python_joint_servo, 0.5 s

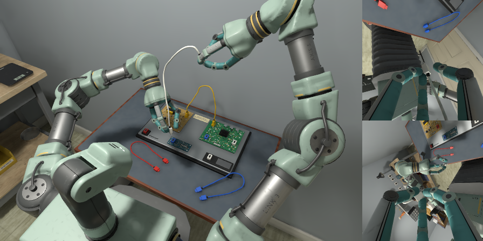R joints 127 26 -73 60 -83 119 -10, 471 -60 1401, 0 71 -71, -87 -35 -35, 13, tips 0 -17 146, 9 5 145, -14 8 146. L joints 98 32 -77 88 -75 109 -8, 423 47 1128, -47 -55 -69, 78 -62 -3, 18, tips 0 34 147, 8 -4 147, -7 -4 147. Torso joints 335. Base. Camera -90 -226 1744, 65 28 -71, 40 -92 1
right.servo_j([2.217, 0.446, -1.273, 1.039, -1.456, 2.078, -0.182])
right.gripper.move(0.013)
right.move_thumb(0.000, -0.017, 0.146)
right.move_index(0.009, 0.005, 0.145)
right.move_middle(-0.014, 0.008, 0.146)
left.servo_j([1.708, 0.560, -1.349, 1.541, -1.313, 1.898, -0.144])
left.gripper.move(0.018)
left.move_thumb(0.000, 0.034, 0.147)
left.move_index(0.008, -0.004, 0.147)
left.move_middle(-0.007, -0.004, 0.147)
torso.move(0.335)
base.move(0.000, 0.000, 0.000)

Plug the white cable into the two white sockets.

right.gripper.move(0.000)
right.move_thumb(-0.001, -0.005, 0.140)
right.move_index(0.007, 0.004, 0.144)
right.move_middle(-0.004, -0.004, 0.138)
left.servo_j([1.698, 0.562, -1.343, 1.548, -1.308, 1.885, -0.139])
left.gripper.move(0.010)
left.move_thumb(0.000, 0.024, 0.147)
left.move_index(0.004, -0.002, 0.144)
left.move_middle(-0.003, -0.002, 0.144)
